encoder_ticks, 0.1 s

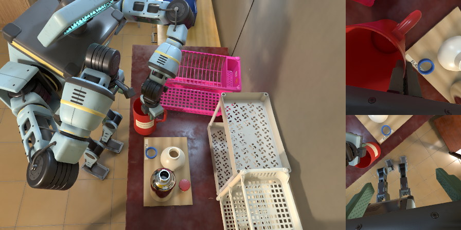R joints 129 41 -60 123 -56 115 -86, 320 -176 485, 0 0 -100, 0 -100 0, 110. L joints 130 7 -122 109 -82 57 154, 383 8 172, 0 1 -100, 86 -52 -1, 4. Torso joints 432. Base. Camera 624 -563 1211, -13 51 -85, 92 38 9
3511,2509,1369,3453,1412,3354,1067,110,3531,2126,657,3294,1109,2698,3805,4,432,0,0,2048

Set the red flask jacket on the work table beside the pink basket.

3510,2509,1369,3453,1412,3355,1067,110,3530,2126,655,3295,1106,2696,3808,34,432,0,0,2048
